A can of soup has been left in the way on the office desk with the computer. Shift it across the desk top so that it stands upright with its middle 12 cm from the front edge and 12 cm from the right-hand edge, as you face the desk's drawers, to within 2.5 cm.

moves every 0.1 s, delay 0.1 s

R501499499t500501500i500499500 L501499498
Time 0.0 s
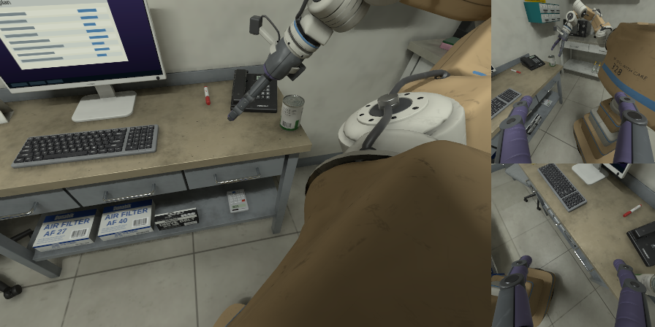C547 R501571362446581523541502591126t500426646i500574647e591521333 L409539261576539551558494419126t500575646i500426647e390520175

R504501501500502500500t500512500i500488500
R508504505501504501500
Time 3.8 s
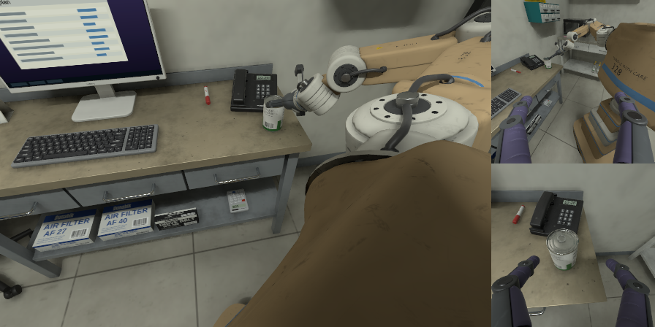C547 R531605407492559580599500511106t500438646i500561647e587537342 L409539260576540551558494419126t500575646i500426647e390520175

R489521519502500500500t500512500i500489500
R496520519i500489500
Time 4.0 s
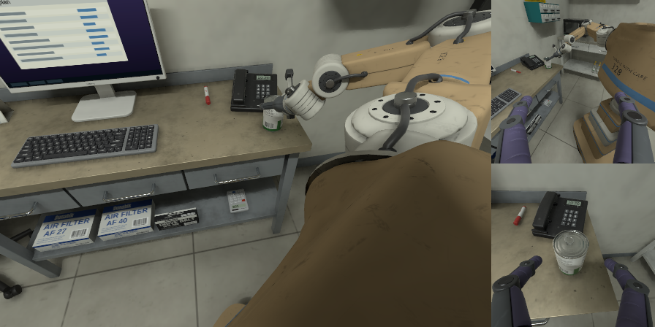C547 R527609411492559581600500510089t500448646i500554647e583539345 L409539260576540551558493419126t500575646i500426647e390520175

R498517517t500503500i500496500
R498513514t500501500i500500499
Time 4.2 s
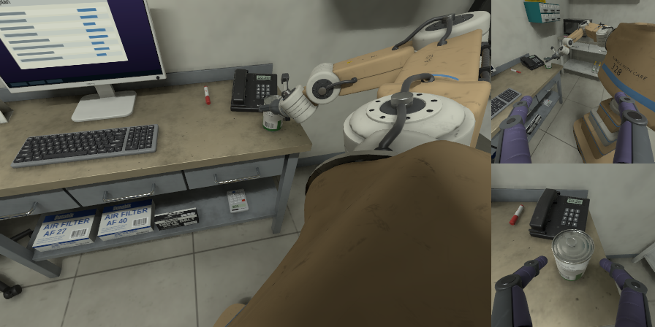C547 R526614415492558581600499510080t500451646i500548647e580541347 L409538260576540551558494419126t500575646i500426647e390520175

R499510511t500498500i500493500
R500507509t500500499i500498500
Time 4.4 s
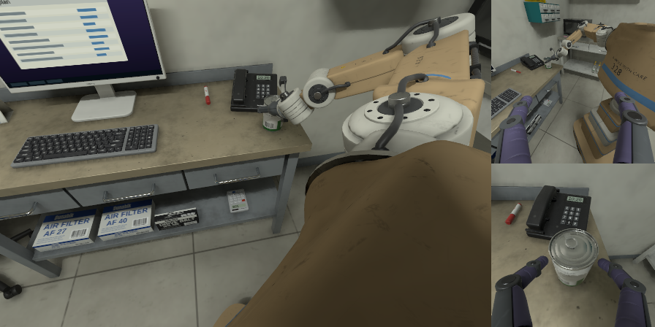C547 R526617418492558581600499510079t500452646i500548646e579542348 L409538260576540551558494419126t500575646i500426647e390520175

R500504506t500503500i500493500
Rt500511500i500485499
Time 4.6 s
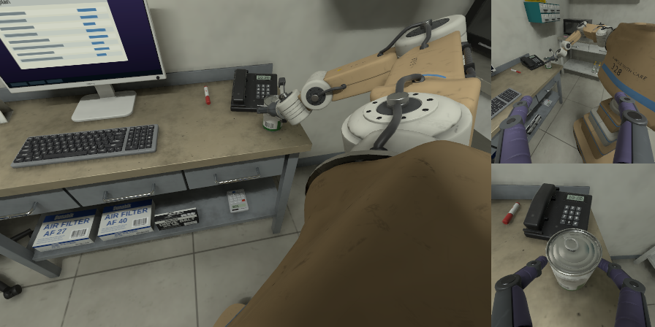C547 R526618420492558581599499510076t500452646i500545647e578542349 L409538260576540551558494419126t500575646i500426647e390520175

Rt500501500i500501500
Rt500499500i500504500
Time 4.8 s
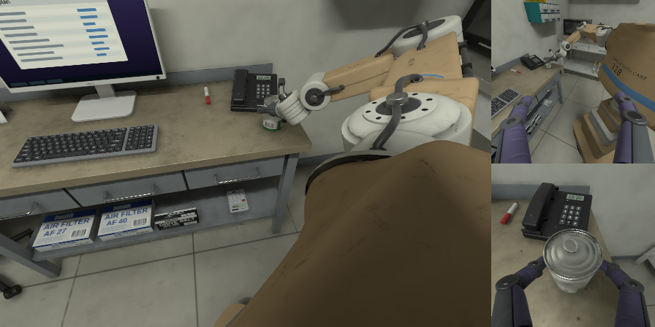C547 R526619421492558581599499510071t500455646i500542647e577542349 L409538260576540551558494419126t500575646i500426647e390520175

Rt500502500i500496500
Rt500509500i500485499
Rt500515498i500476496
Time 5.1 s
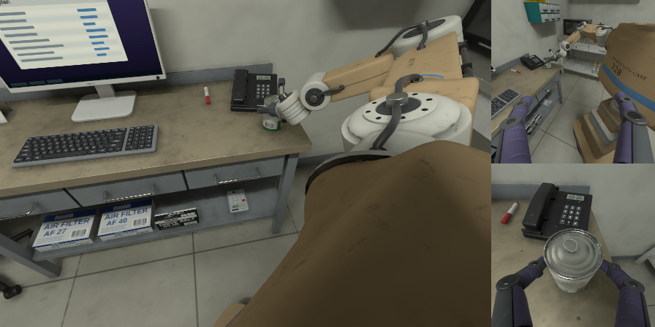C547 R526619421492558581599499510071t500455646i500543647e578542349 L409539260576539551558494419126t500575646i500426647e390520175

Rt500517498i500474495
R500498499t500517498i500474495
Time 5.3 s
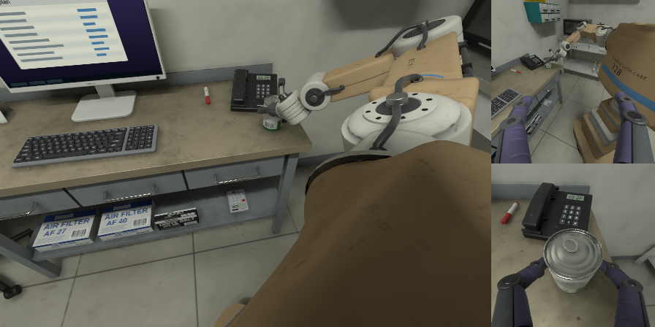C547 R526619421492558581599499510068t500457646i500541646e577542349 L409538260576540551558494419126t500575646i500426647e390520175

R500495499
R500491499
R500486499
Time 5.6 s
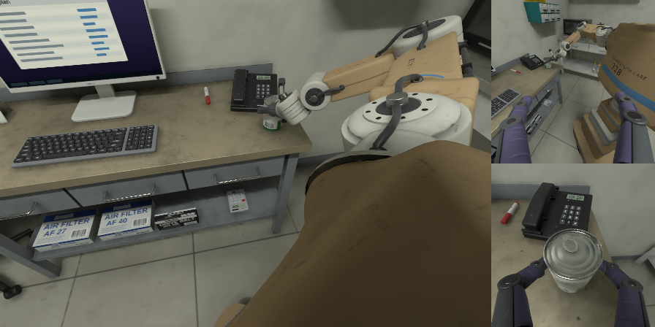C547 R526618421492558581599499510068t500457646i500541646e578542349 L409538260576540551558493419126t500575646i500426647e390520175

R501485499
R501488498
